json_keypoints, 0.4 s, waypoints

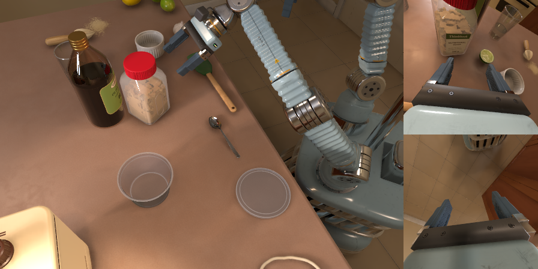R 424 -203 927, 0 0 -100, 0 100 0, 94. L 628 301 998, 58 58 -57, 77 -61 18, 76. Camera 303 863 1534, 24 -54 -81, -91 -40 0
{"right": {"points": [424.5, -202.5, 1047.4, 424.3, -259.6, 927.5, 424.3, -145.6, 927.4]}, "left": {"points": [558.3, 232.3, 1066.5, 665.5, 272.3, 1006.4, 591.1, 330.5, 989.1]}}

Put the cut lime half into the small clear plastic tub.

{"right": {"points": [424.4, -202.7, 1047.4, 424.3, -259.7, 927.4, 424.3, -145.7, 927.4]}, "left": {"points": [630.6, 249.5, 1042.6, 742.1, 269.9, 980.6, 686.3, 348.0, 980.2]}}
